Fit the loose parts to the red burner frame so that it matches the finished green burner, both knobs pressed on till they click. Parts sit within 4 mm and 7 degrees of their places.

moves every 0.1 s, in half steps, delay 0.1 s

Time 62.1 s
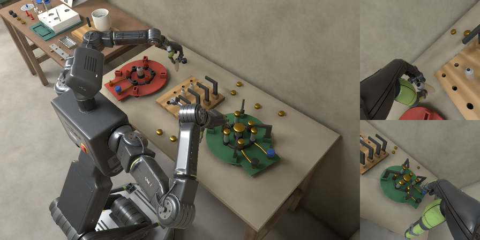C550 R516732435500600500572500569096t515488623i521606624m504606625r487607622l472604602e484714348 L479771591500600500419501441015t515469624i523438625m506439625r490458556l478458551e384723573

L375500549498482501500
L380514548498484501500
L397536541498486501500
L420550532500488500500
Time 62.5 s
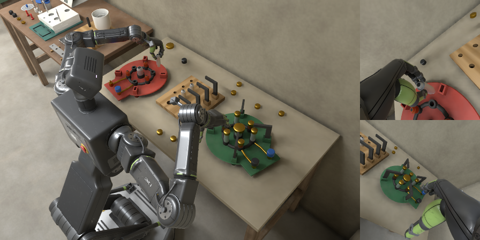C550 R516732435500600500572500569096t515488623i521606624m504606625r487607622l472604602e484715349 L453772602500600500427500431015t515469624i523438625m506439625r490457556l478458551e361724574

L451554517e464514494
L479546508e486508498
L494526502501498502500e500504500
L498510501
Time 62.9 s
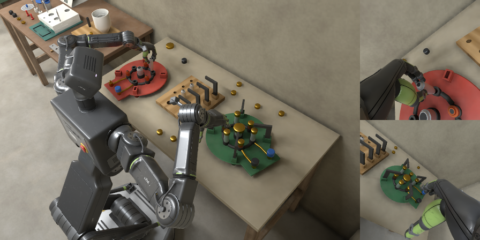C550 R516732435500600500572500569096t515488623i521606624m504606625r487607622l472604602e484714348 L444782605500600500430500428015t515469624i523438625m506439625r490457556l478458551e352727573

L500500500500500500500
hold
hold
hold
hold
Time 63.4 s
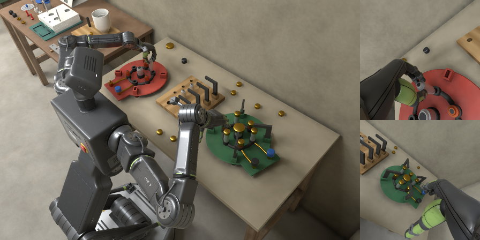C550 R516732435500600500572500569096t515488623i521606624m504606625r487607622l472604602e484714348 L444782606500600500431500428015t515469624i523438625m506439625r490457556l478458551e352727573

L500500497
hold
hold
L502502499
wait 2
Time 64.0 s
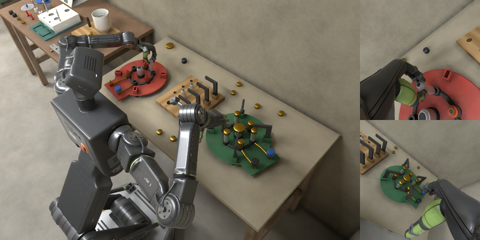C550 R516732435500600500572500569096t515488623i521606624m504606625r487607622l472604602e484714348 L445782605500600500431500428015t515469624i523438625m506439625r490457556l478458551e352727573

hold
L499504498502500496500
L500506497
L502508499500500497500
L502508499
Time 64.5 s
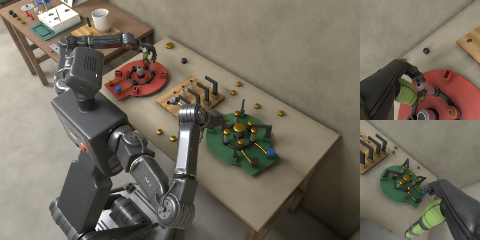C550 R516732435500600500572500569096t515488623i521606624m504606625r487607622l472604602e484714348 L445783605502600501431502428015t515469624i523438625m506439625r490457556l478458551e351728573

L500510500
L499512498
L499514498
L499514498
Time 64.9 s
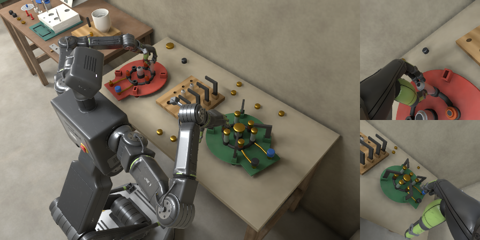C550 R516732435500600500572500569096t515488623i521606624m504606625r487607622l472604602e484714348 L445785605502600501431502428015t515469624i523438625m506439625r490457556l478458551e351729573

L500512500
L500512500
L500512500
L499512498t501478492i498513495m500512494
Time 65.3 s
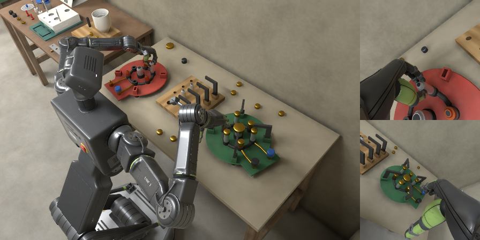C550 R516732435500600500572500569096t515488623i521606624m504606625r487607622l472604602e484714348 L445788605502600501431502428015t515469624i523438625m506439625r490457556l478458551e352730573

L499512498
L500512500
hold
L499508498500500500500
